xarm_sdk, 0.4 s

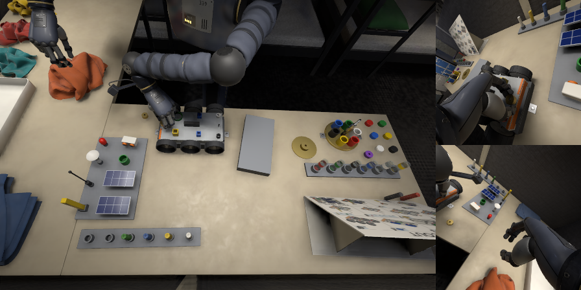R 482 -291 243, 0 1 -100, 91 42 0, 25, tips 15 27 124, 24 67 125, 6 67 125, -10 40 66, -21 39 59. L 475 30 78, 0 0 -100, -33 -94 0, 24, tips 15 -27 124, 24 -66 125, 6 -66 125, -10 -40 66, -21 -39 59. Base. Camera 806 360 744, -44 -14 -89, -41 91 6
right.set_servo_cartesian([482.1, -291.2, 242.8, -179.9, -0.4, 115.0])
right.set_gripper_position(224)
right.move_thumb(14.8, 27.0, 123.9)
right.move_index(23.7, 67.3, 125.0)
right.move_middle(6.3, 67.2, 125.1)
right.move_ring(-9.7, 39.8, 66.0)
right.move_little(-21.4, 38.8, 59.4)
left.set_servo_cartesian([475.2, 29.8, 77.9, -179.9, 0.0, -19.5])
left.set_gripper_position(210)
left.move_thumb(14.8, -27.3, 124.1)
left.move_index(23.6, -65.9, 125.3)
left.move_middle(6.3, -66.1, 124.9)
left.move_ring(-9.8, -40.0, 66.2)
left.move_little(-21.1, -39.0, 59.3)
base.move(0.0, 0.0, 0.0)

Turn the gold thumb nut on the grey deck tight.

right.set_servo_cartesian([481.5, -291.0, 242.7, -179.9, -0.4, 115.0])
right.set_gripper_position(221)
right.move_thumb(14.9, 27.3, 123.9)
right.move_index(23.7, 66.9, 125.0)
right.move_middle(6.2, 67.3, 125.1)
right.move_ring(-9.7, 39.9, 66.1)
right.move_little(-21.0, 39.2, 59.5)
left.set_servo_cartesian([475.0, 30.4, 76.7, -179.9, 0.3, -18.8])
left.set_gripper_position(48)
left.move_thumb(15.9, -38.8, 121.7)
left.move_index(23.6, -61.9, 124.3)
left.move_middle(6.3, -60.9, 123.3)
left.move_ring(-9.8, -40.1, 62.2)
left.move_little(-20.1, -39.0, 56.3)
